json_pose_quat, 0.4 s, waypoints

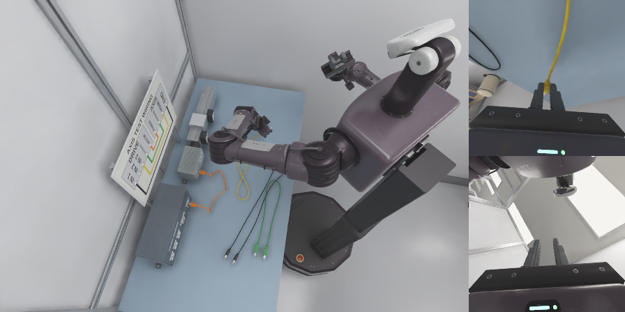R 325 -120 1395, -22 51 83, -31 -84 44, 24. L 459 44 934, -3 -50 -87, 100 -6 0, 11. Base. Camera -65 580 2149, 38 -24 -90, -61 -79 -4
{"right": {"position": [0.325, -0.120, 1.395], "rotation": [0.122, -0.146, 0.252, 0.949], "gripper": 0.024}, "left": {"position": [0.459, 0.044, 0.934], "rotation": [0.177, 0.703, 0.663, -0.187], "gripper": 0.011}, "base": [0.000, 0.000, 0.000]}

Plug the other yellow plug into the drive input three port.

{"right": {"position": [0.325, -0.118, 1.396]}, "left": {"position": [0.421, 0.149, 0.941], "rotation": [0.213, 0.542, 0.801, -0.143], "gripper": 0.000}}
